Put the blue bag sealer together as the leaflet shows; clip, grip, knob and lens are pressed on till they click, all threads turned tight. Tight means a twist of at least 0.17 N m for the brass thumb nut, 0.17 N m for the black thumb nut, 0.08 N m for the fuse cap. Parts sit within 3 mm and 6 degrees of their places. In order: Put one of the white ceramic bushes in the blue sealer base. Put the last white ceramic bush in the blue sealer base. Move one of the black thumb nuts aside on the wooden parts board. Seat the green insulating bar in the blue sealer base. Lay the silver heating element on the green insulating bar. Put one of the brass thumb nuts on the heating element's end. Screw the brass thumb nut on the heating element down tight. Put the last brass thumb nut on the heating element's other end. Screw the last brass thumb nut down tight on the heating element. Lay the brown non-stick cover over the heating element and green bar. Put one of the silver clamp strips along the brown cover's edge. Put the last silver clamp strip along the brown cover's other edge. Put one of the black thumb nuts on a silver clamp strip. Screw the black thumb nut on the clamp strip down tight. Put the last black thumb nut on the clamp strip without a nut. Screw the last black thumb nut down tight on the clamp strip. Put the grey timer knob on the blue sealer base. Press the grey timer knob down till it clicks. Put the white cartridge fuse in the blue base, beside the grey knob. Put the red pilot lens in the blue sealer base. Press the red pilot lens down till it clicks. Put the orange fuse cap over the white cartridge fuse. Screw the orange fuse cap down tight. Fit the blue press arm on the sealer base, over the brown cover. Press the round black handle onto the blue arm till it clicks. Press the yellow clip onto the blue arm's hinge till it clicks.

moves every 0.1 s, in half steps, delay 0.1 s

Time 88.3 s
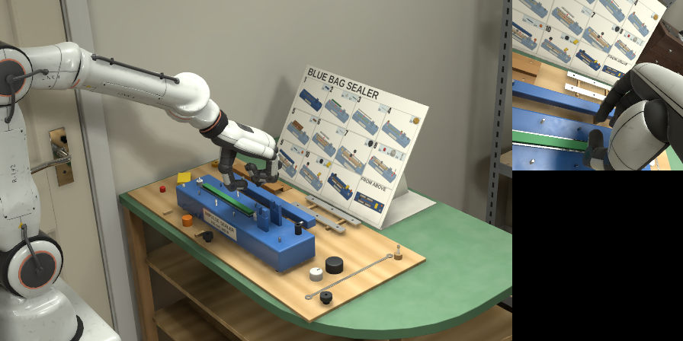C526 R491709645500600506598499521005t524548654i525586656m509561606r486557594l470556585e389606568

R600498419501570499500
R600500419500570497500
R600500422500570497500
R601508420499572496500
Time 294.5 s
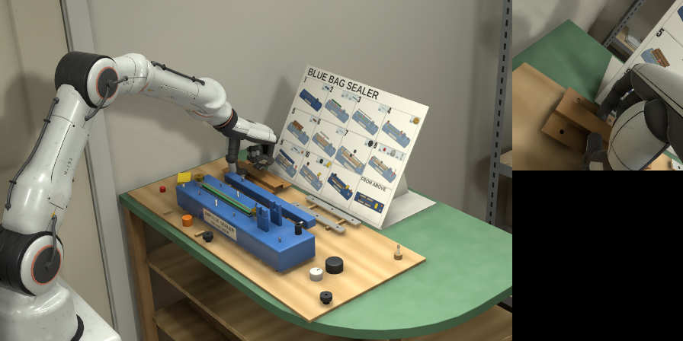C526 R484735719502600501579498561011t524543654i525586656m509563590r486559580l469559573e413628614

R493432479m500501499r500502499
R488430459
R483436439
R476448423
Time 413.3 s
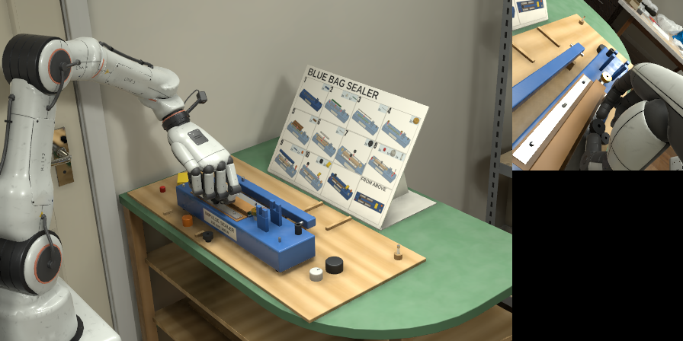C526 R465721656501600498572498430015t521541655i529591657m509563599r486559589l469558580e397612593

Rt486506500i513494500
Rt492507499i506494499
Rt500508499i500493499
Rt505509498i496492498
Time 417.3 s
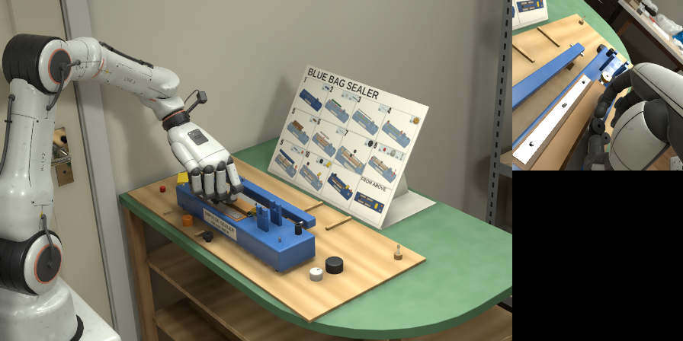C526 R465721656501600498572498430014t517542655i532590657m509563599r486559589l469558580e397612593

Rt494507499i505494499
Rt502508499i499493499
Rt506509499i495492498
Rt507506499
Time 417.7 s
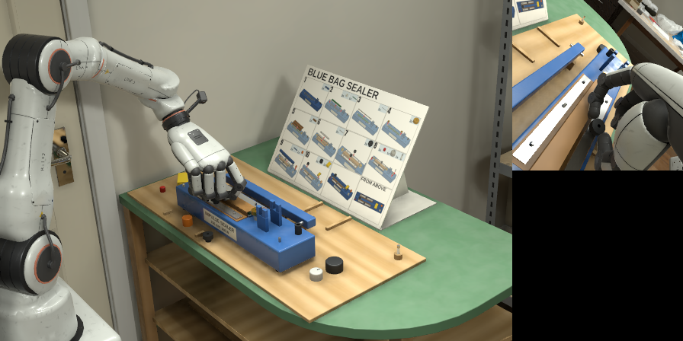C526 R465721656501600498572498430000t510551654i539581656m509563599r486559589l469558580e397612593

Rt506504499
Rt506503498i496497498
Rt507503498i495497498
Rt509502498i494497498
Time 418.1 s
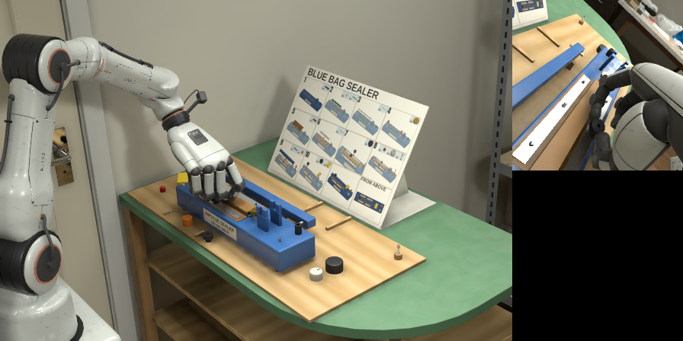C526 R465721656501600498572498430002t513550654i536582656m509563599r486559589l469558580e397612593

Rt509503498i493497498
Rt509504498i493497498
Rt509505497i495496497
hold
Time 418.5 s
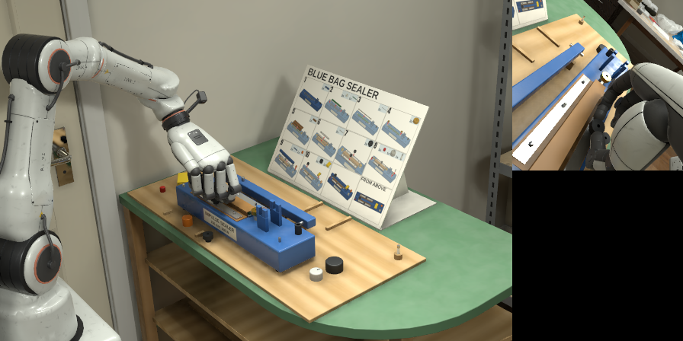C526 R465721656501600498572498430006t522546655i527585657m509563599r486559589l469558580e397612593

Rt504499500i498501500
Rt503496500i499504500
Rt502495500i499506500
Rt498496500i502504500
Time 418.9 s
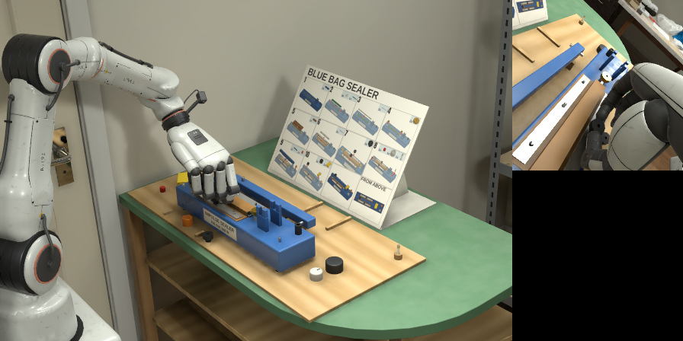C526 R465721656501600498572498431011t526544654i525588656m509563599r486559589l469558580e397612593

Rt491499500i508501500
Rt485503500i513497500
Rt485506500i514494500
Rt491506500i508493500
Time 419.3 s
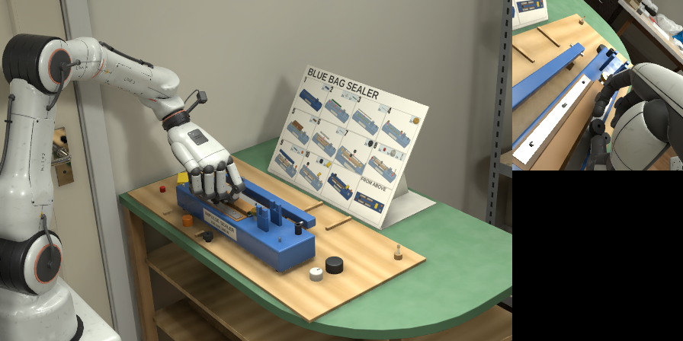C526 R465721656501600498572498430012t514543654i536589656m509563599r486559589l469558580e397612593

Rt499507499i501493499
Rt504508499i495492498
Rt506508499i495492498
Rt505504499i496496498
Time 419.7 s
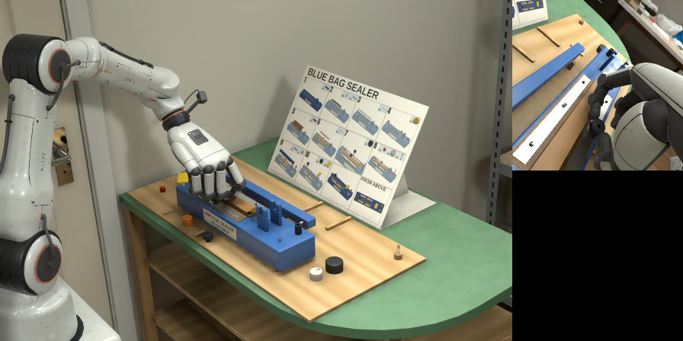C526 R465721656501600498572498430000t511551654i538581656m509563599r486559589l469558580e397612593

Rt506503499
Rt507502498i496498498
Rt508502498i495498498
Rt509502498i494498498
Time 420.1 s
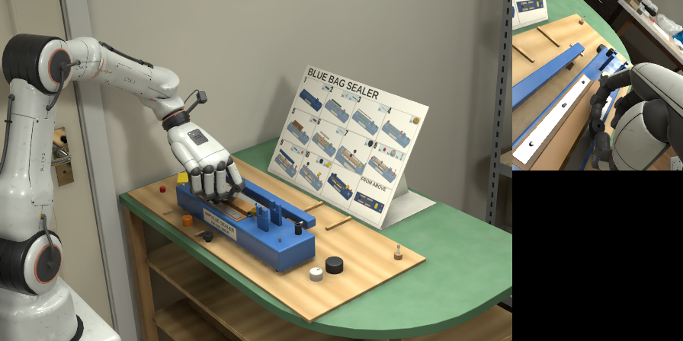C526 R465721656501600498572498430003t515549654i535583656m509563599r486559589l469558580e397612593

Rt509503498i493497498
Rt509504498i494496498
Rt509505498i496496498
hold
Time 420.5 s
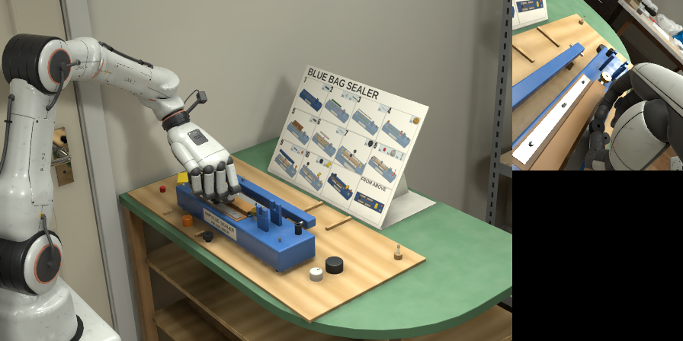C526 R465721656501600498572498430007t522546655i527585657m509563599r486559589l469558580e397612593

Rt503504498i499497498
Rt502498499i499502499
Rt501495500i499506500
hold
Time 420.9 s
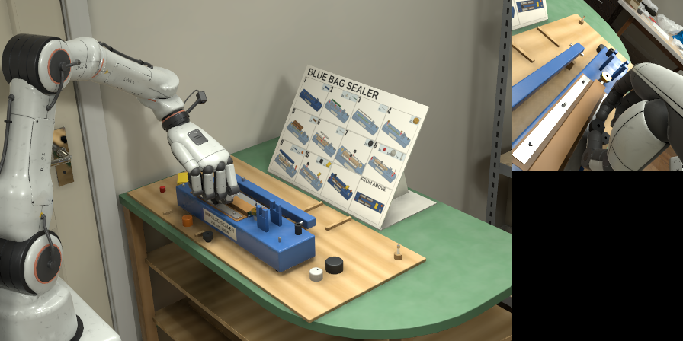C526 R465721656501600498572498430009t526544654i525587656m509563599r486559589l469558580e397612593

hold
Rt499499500
Ri501500500
Rt500501500i500501500
Rt499500500m500500503r500499502l500499501
Rm499499506r500498505l501498504
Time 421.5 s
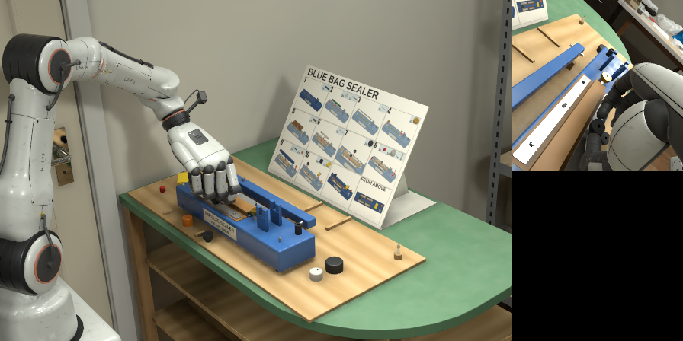C526 R465721656501600498572498430015t525541654i525592656m509563599r486559589l469558580e397612593

Rl501498504
Rt500505500i501495500l501499503
hold
Ri500495500
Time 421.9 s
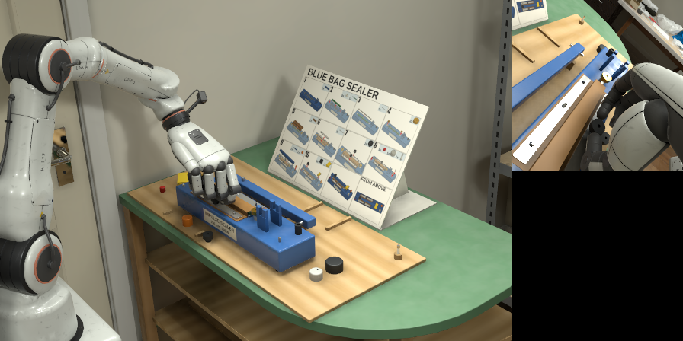C526 R465721656501600498572498430010t525544654i525589657m508561605r486557594l470556584e397612593

Rt500497500i500495500
Ri500495500
Rt500499500i500499499
Rt500503499i500498498m500500499r500500498l500500499
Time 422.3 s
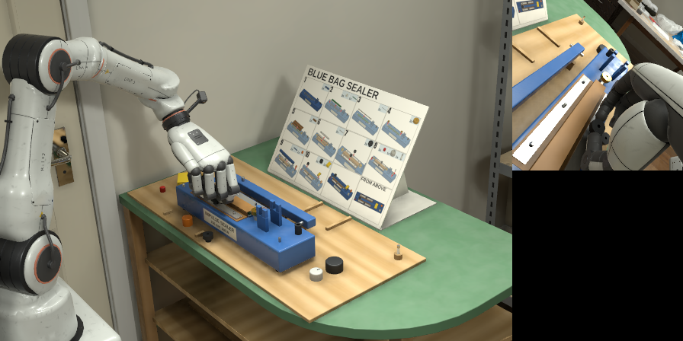C526 R465721656501600498572498430011t525542654i525586657m508561605r486557594l470556584e397612593

Rt500505498i501496497m501500496r500500496l501500496
Rt500505499m501500495r500500496l501501496
Rt500505499i501495498m500500495r500500496l501501496
Rt500504499m500500495r500500496l501501496
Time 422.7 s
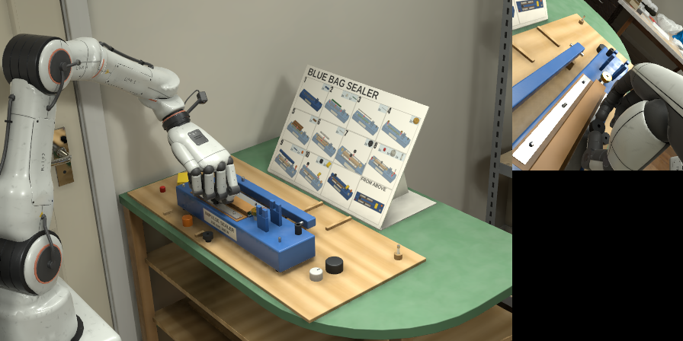C526 R465721656501600498572498430007t525545654i526586656m509561600r486557589l470556580e397612593

Rm500500496r500500496
Rm500500496r500501496l500501497
Rm500500496r499501496l500501497
Rm500500496r499501496l500501497
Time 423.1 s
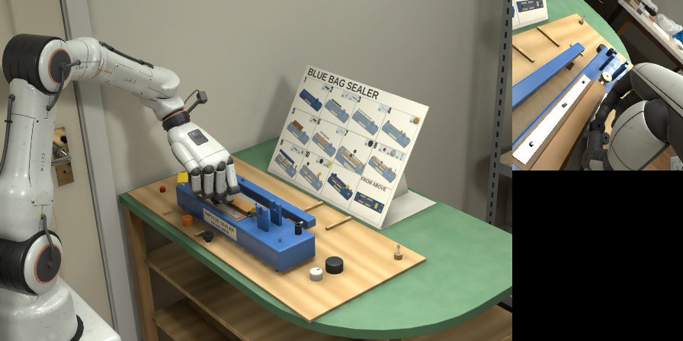C526 R465721656501600498572498430007t525545654i525586656m509561595r487557585l470557576e397612593

Rm500501496r499501496l500501497
hold
Ri501495498m500502498r500502498l500501498
hold
hold
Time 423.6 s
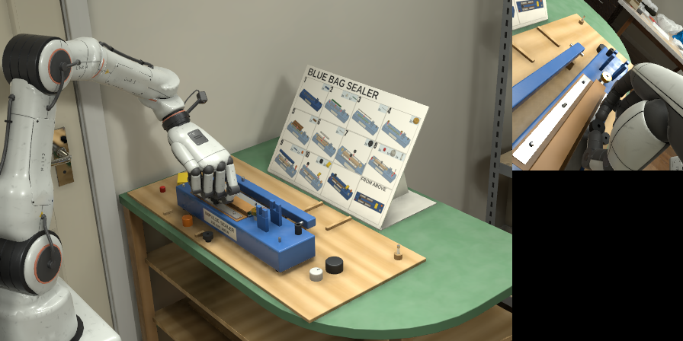C526 R465721656501600498572498430008t525545654i526586656m509563590r486559580l469559572e397612593

Rr499502499
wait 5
Rt500503499i500498499m500500502r500500501l500500501
Rt500496500i500504500m500500503r500499503l500499502
Rt499495500i502505500m500499504r500499503l501499503
Rt494497500i506503500m500499504r500499503l501499503
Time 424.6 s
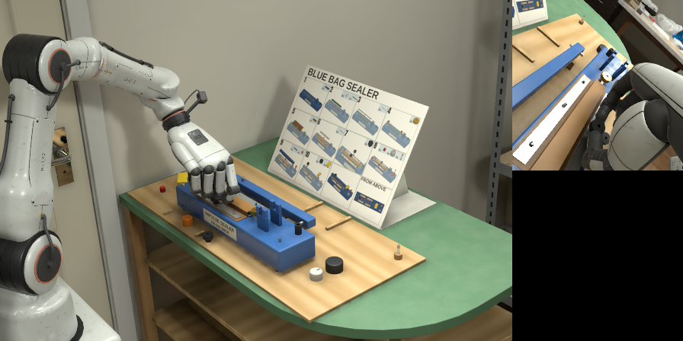C526 R465721656501600498572498430011t524544654i526588656m509564592r485560581l468559573e397612593

Rt489501500i511499500r500500503
Rt486505500i512495500m500500502l501500502
Rt490506500i509494500m500500502r500500502
Rt497507499i503493499l501500502
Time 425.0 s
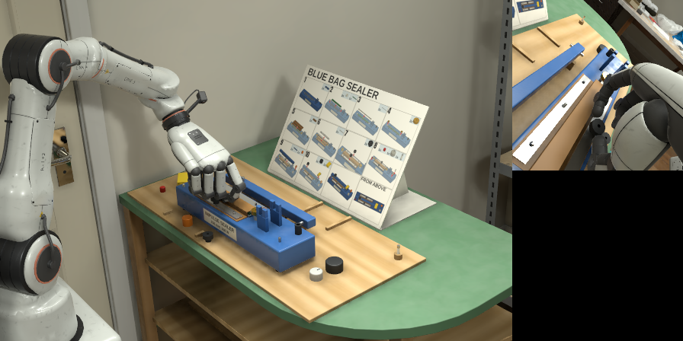C526 R465721656501600498572498430009t511545654i539587656m509563595r486560585l469558576e397612593

Rt503508499i497493498m500500502r500499501
Rt506508499i495492498r500499501
Rt506505499
Ri496496498m500500501r500500501
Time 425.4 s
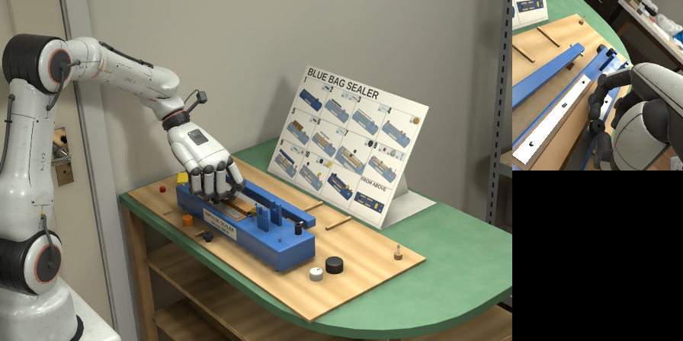C526 R465721656501600498572498430000t511551654i538581656m509563598r486559586l469558578e397612593

Rt506503499
Rt508503498i495497497l500500501
Rt509503498i494497498
Rt510503498i493497498r500500501
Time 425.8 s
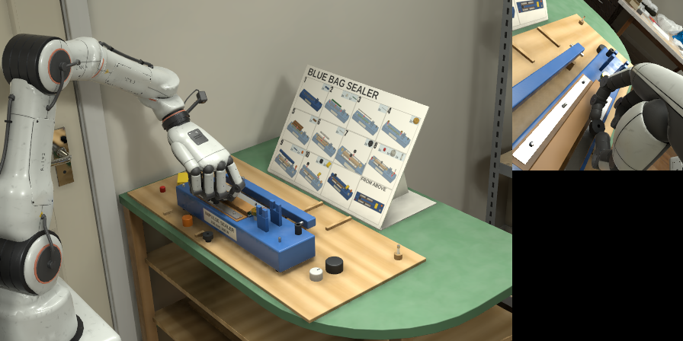C526 R465721656501600498572498430002t514549654i536582656m509563598r486559587l469558578e397612593

Rt510504498i494496498
Rt509505497i495495497
Rt508506497m500500501
Rt504499500i498501500
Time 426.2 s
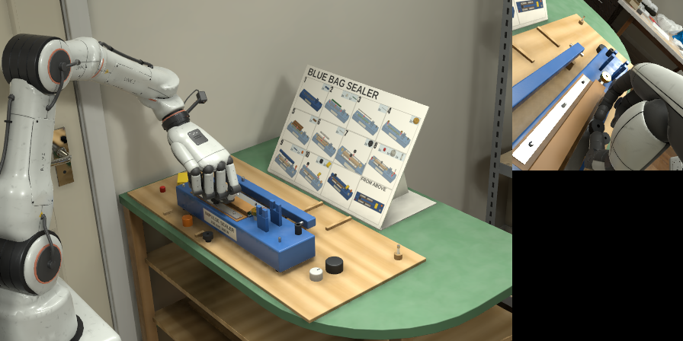C526 R465721656501600498572498430007t523546654i526585656m509563598r486559588l469558579e397612593

Rt502496500i499504500
Rt501496500i499505500
Rt497497500i503503500
Rt490500500i509500500
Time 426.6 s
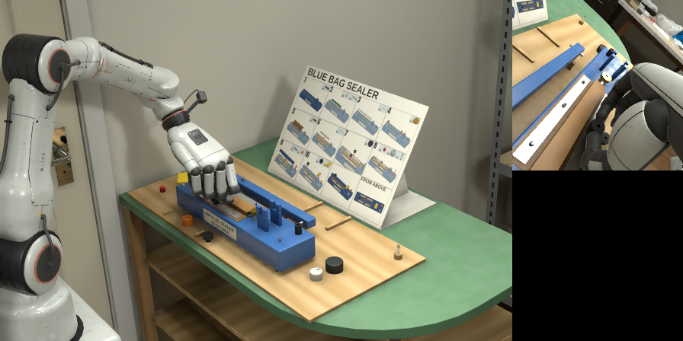C526 R465721656501600498572498430013t526542654i525590657m509563599r486559588l469558579e397612593

Rt485504500i514496500
Rt486506500i513494500
Rt493507499i506493499
Rt500507499i499493499
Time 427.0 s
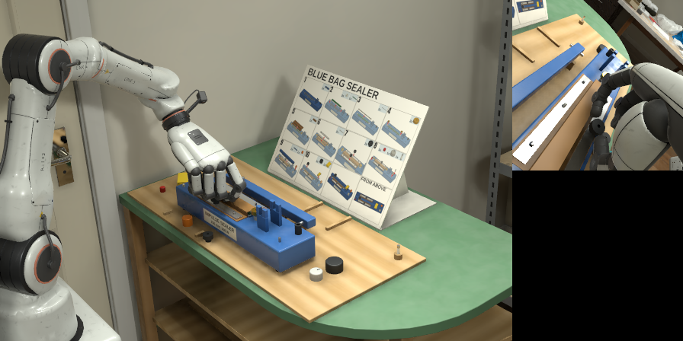C526 R465721656501600498572498430009t511545654i539587657m509563599r486559588l469558579e397612593

Rt505508499i495492498
Rt506506499
Rt506504499i497495498
Rt506504498i496496497
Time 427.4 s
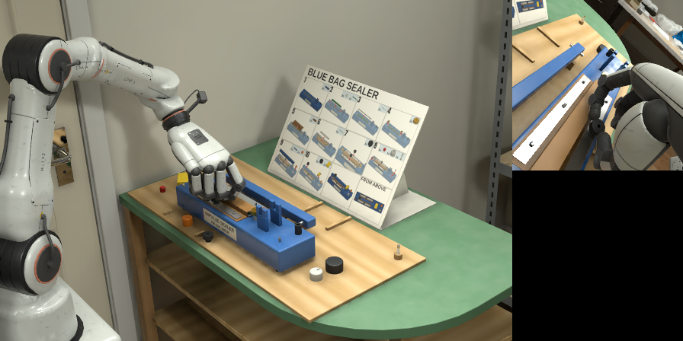C526 R465721656501600498572498430000t511551654i538581656m509563599r486559588l469558579e397612593

Rt507503498i495497497
Rt509503498i494497497
Rt510503498i494497497
Rt510504498i493496498
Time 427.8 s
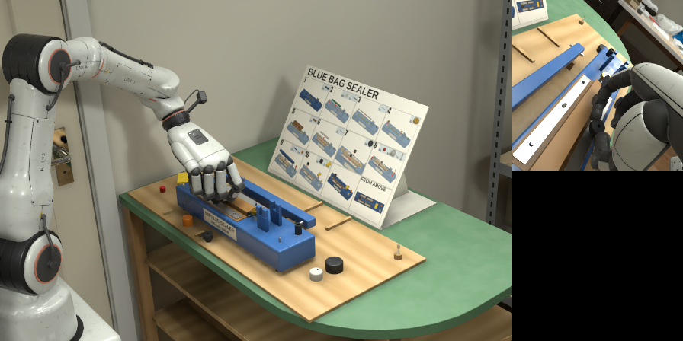C526 R465721656501600498572498430004t516548654i533584656m509563599r486559588l469558579e397612593

Rt510505497i494495497
Rt509506497
Rt505500500i498500500
Rt503498500i500502500
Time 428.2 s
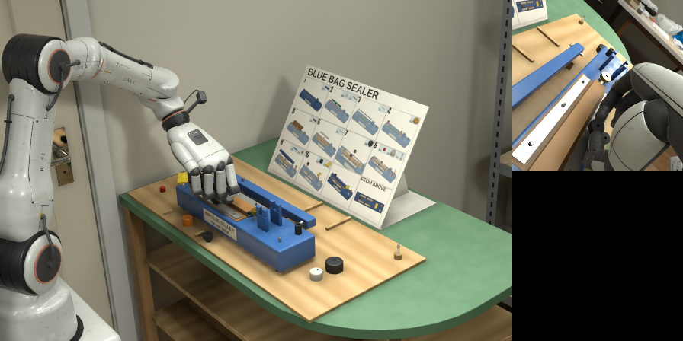C526 R465721656501600498572498430008t524545654i525586656m509563599r486559588l469558579e397612593

Rt502496500i500504500
Rt500497499i501503499
Rt493498500i506501500
Rt487502500i512498500
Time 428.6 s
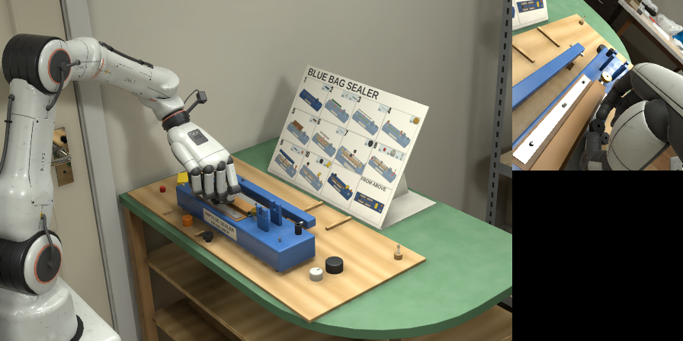C526 R465721656501600498572498431013t526542654i525590656m509563599r486559588l469558579e397612593

Rt485505500i514495500
Rt490507500i509494500
Rt497507499i502493499
Rt503508499i496492498
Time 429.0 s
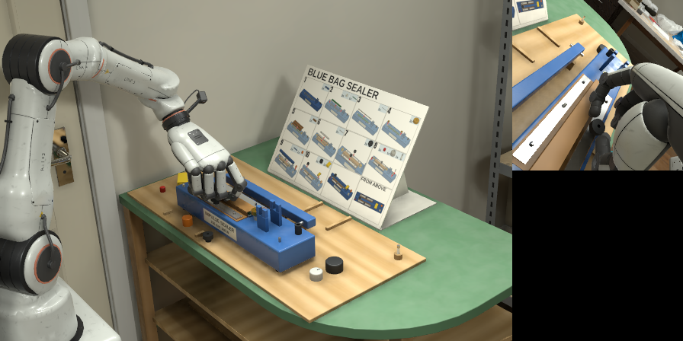C526 R465721656501600498572498430007t510546654i540585656m509563599r486559588l469558579e397612593

Rt505508498i495492497
Rt506505499i496495498
Rt506504499i496495498
Rt507504499i495496498
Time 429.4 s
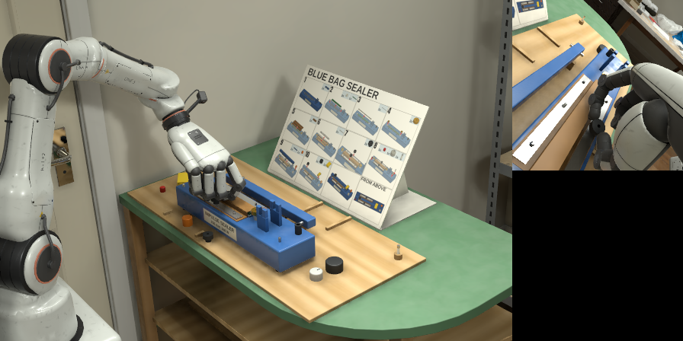C526 R465721656501600498572498430000t511550654i538581656m509563599r486559588l469558579e397612593

Rt508503498i494496497
Rt510503498i494496497
Rt511504497i494496497
Rt510505497i494495497
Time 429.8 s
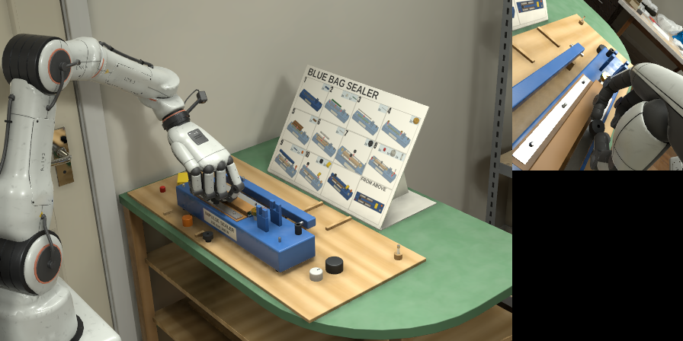C526 R465721656501600498572498430006t517547654i532585657m509563599r486559588l469558579e397612593

Rt509506497
hold
Rt504499500i499501500
Rt503496500i499504500
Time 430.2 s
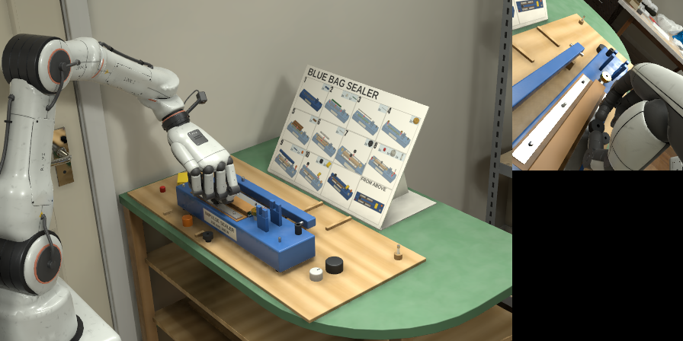C526 R465721656501600498572498431007t524546654i526586656m509563599r486559588l469558579e397612593

Rt502495500i499505500
Rt496497500i504503500
Rt489500500i510499500
Rt485505500i514495500
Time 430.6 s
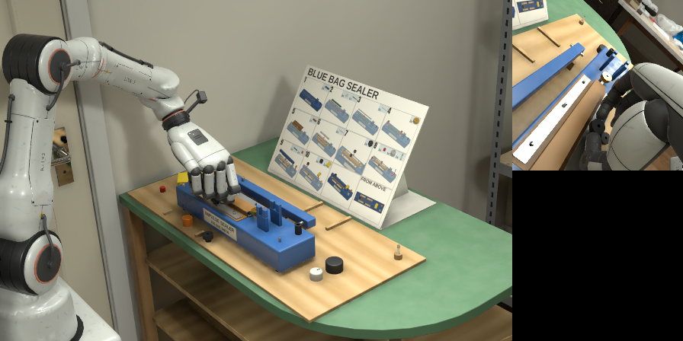C526 R465721656501600498572498431014t525541654i526590657m509563599r486559588l469558579e397612593

Rt487506500i512494500
Rt494507499i505494499
Rt501508499i498493498
Rt505509498i494492497
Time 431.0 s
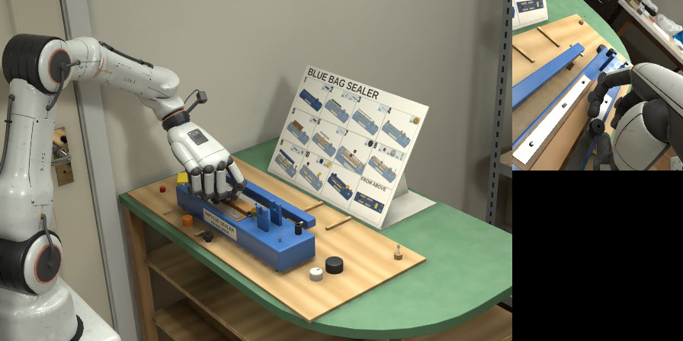C526 R465721656501600498572498430004t509548654i541583656m509563599r486559588l469558579e397612593

Rt506506499i495494498
Rt506504499
Rt507503499i496496498
Rt508503498i495496497
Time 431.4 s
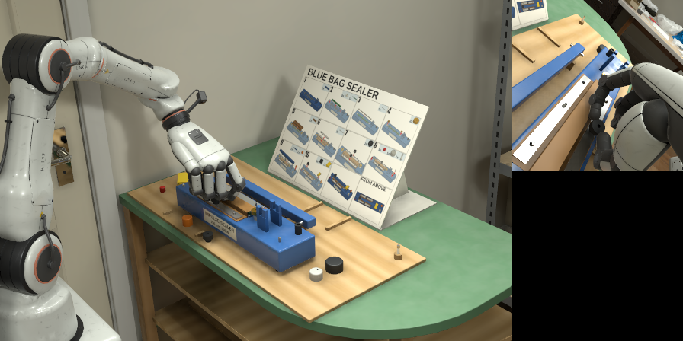C526 R465721656501600498572498431000t511551654i538581656m509563599r486559588l469558579e397612593

Rt510503498i494497497
Rt510503497i494496497
Rt511504498i494496498
Rt510505498i495495498
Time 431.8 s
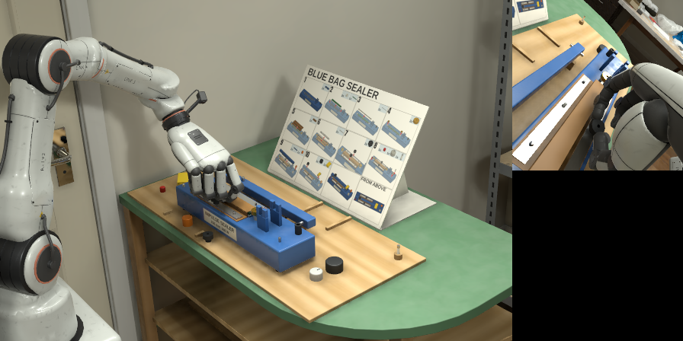C526 R465721656501600498572498431005t517547654i532584656m509563599r486559588l469558579e397612593

Rt509506498
Rt505499500i497501500
Rt504497500i498504500
Rt504495500i499505500
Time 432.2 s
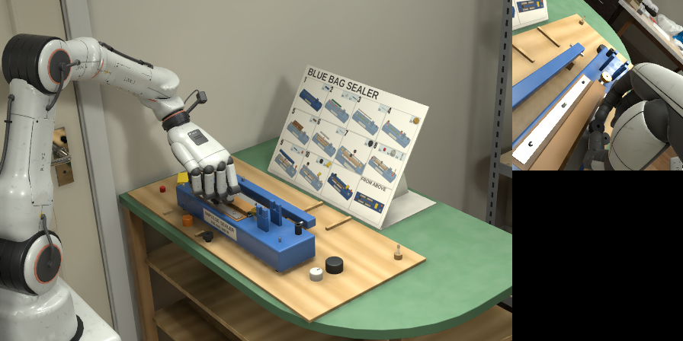C526 R465721656501600498572498431009t523545655i525586657m509563599r486559588l469558579e397612593

Rt499497499i502503499
Rt492499500i508501500
Rt486503500i513497500
Rt485506500i513494500
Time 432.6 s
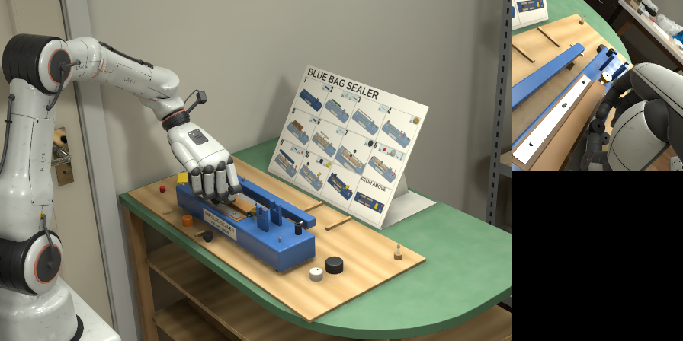C526 R465721656501600498572498430014t520541654i531590656m509563599r486559588l469558579e397612593

Rt491507499i507493499
Rt499507499i501493499
Rt505508499i496492498
Rt506508499i495493498
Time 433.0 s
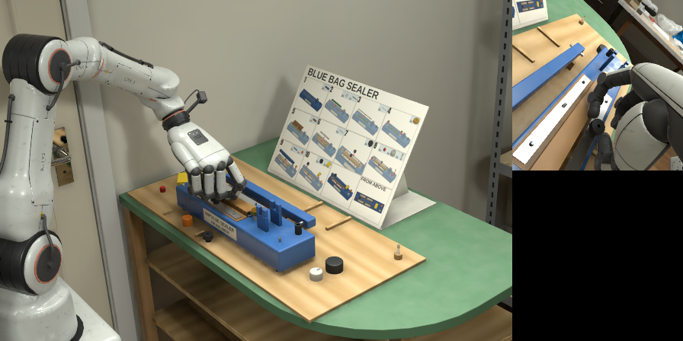C526 R465721656501600498572498430003t509549653i540582656m509563599r486559588l469558579e397612593

Rt506505499
Ri496496498
Rt508503498i495496497
Rt509503498i494497497
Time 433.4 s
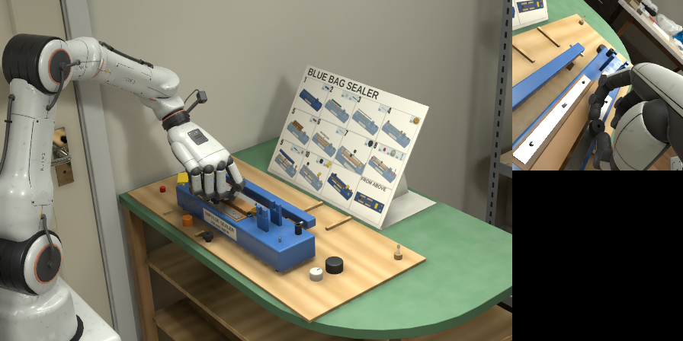C526 R465721656501600498572498431001t511550654i537582657m509563599r486559588l469558579e397612593

Rt511503498i494496497
Rt512503498i494496497
Rt511504498i494496498
Rt509505498
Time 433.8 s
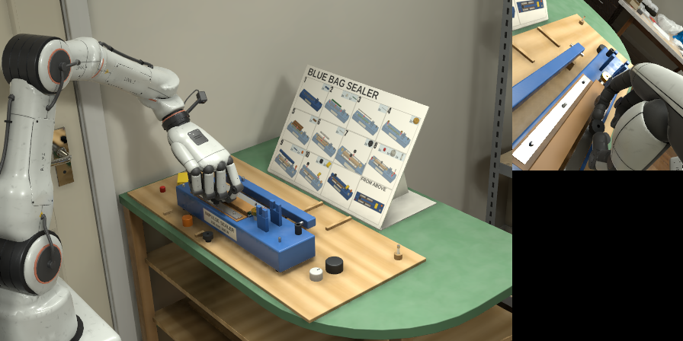C526 R465721656501600498572498431005t518547654i531584656m509563599r486559588l469558579e397612593

Rt508506498
Rt505503498i499497498
Rt505499499i499502499
Rt504495500i498505500
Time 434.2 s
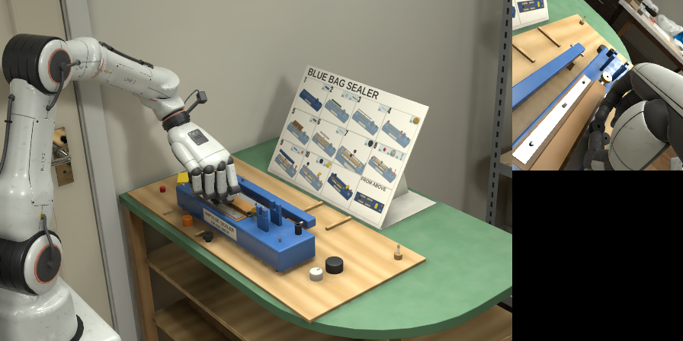C526 R465721656501600498572498431007t523545654i526585656m509563599r486559588l469558579e397612593

hold
Rt500497500
Ri501501500
Rt498499500
Rt500501500i499500500
Rt500501500i499501500m500499503r500499502l500499501
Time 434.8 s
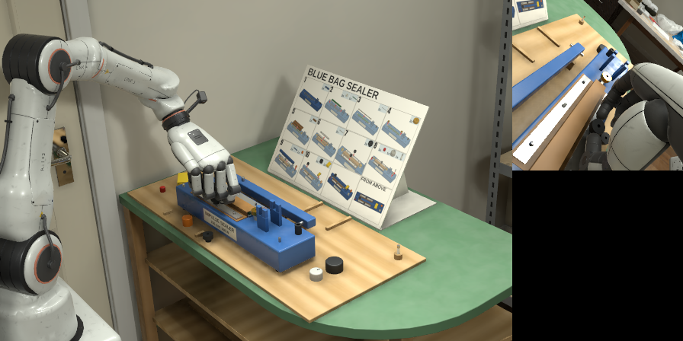C526 R465721656501600498572498430015t525540654i525590656m509563599r486559588l469558579e397612593

Rt499501501m500499506r500500503l500500502
Rt499500501i500501500m500500503r500500503l500500502
R500498497500494500500m500500503r500500503l500500502
R500498497501480501500
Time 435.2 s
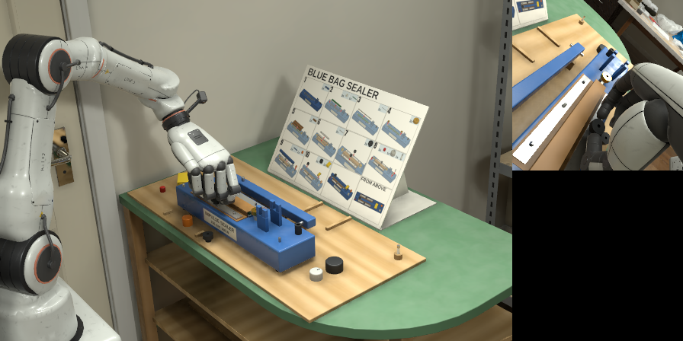C526 R465721656501600498572498431014t524541655i524592657m509562604r486559591l469558581e397612593

R500500497501468501500r500499502l501499501
R499500496500466500500l501499501
R499500496501472499500r500499501l501499501
Rl501499501
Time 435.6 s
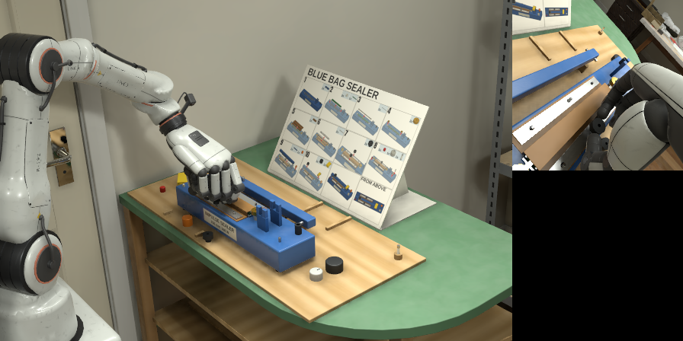C526 R465721656501600499587498450014t524541655i525592657m509561605r486557593l469556583e394609587

Rl501499501
R500498500500500500500l501499501
Rl500500501
R500500497
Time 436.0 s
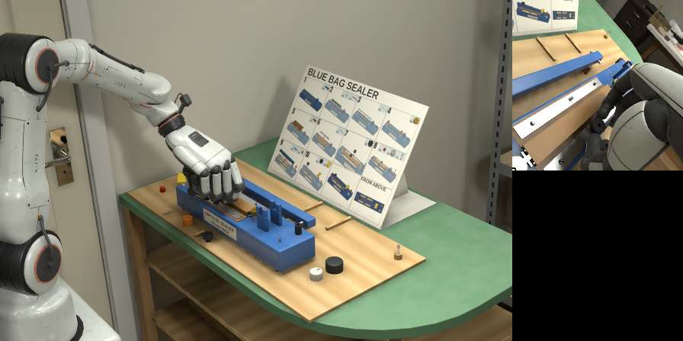C526 R465721656501600499587498452014t524541655i525592657m509561605r486557594l470555584e394609586

Rt500505500i500495500
R500498497
Ri501495500
Rt500499500i501495500
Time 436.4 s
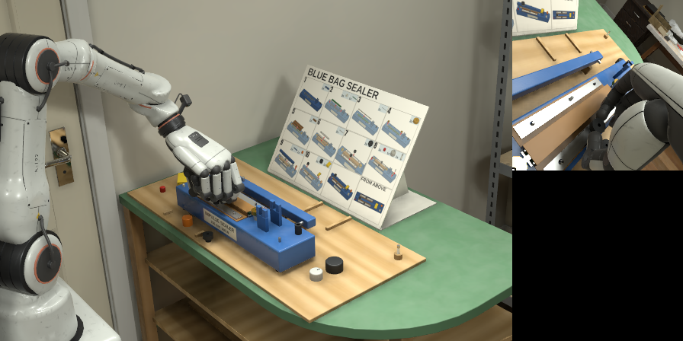C526 R465722656501600499587498451008t524545655i525587657m509561605r486557594l470556585e394609586

Rt500500499i500498499
Rt501507497i501492496m500500497r500500497l501500497
Rt501513494i502487493m500499495r500500496
Rt502514493i503485492r500500496l501501496
Rt502515494i503484493m500500495r500500496l501501496
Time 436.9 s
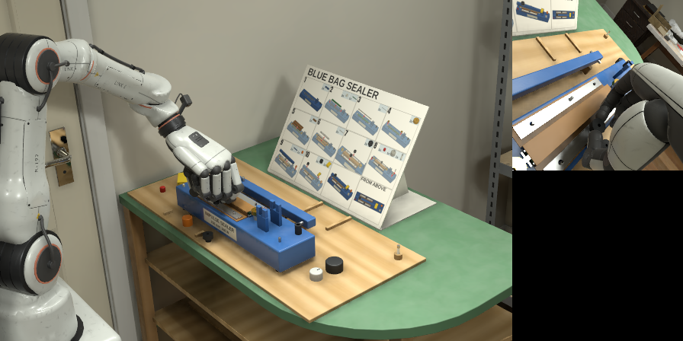C526 R465722656501600499587499451005t524546654i525585656m509561601r486557591l470556582e394609586

Rm500500495r500500496
Rm500500496r500501496l500501497
Rm500500496r500501496l500501497
Ri503485492m500500496r500501496l500501497
